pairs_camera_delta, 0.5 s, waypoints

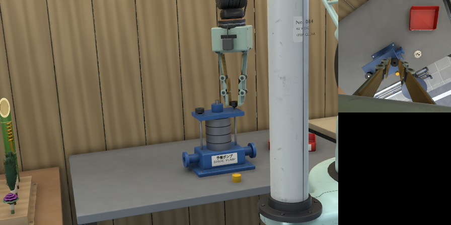R 220 -48 1565, 6 97 21, 91 3 -41, 28. Camera 536, -6 -97 -21

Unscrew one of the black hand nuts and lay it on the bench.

position x=-15 y=-35 z=-2 rotation rx=+0.6 ry=+7.5 rz=+1.7 grip=-10
